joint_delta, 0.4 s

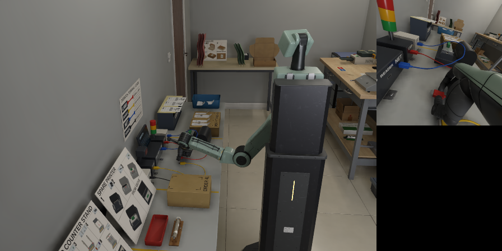R joints -81 29 78 -39 -92 97, 319 618 10, 10 33 -94, 96 -29 0, 3, tips 23 39 129, 24 71 131, 8 52 79, -13 50 71. Torso joints 576. Base. Camera -1513 277 1059, 90 14 -40, 14 -99 -3

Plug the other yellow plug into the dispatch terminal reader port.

R557417646538516375497t502520489i504480488m500503497r500501497 B500500500
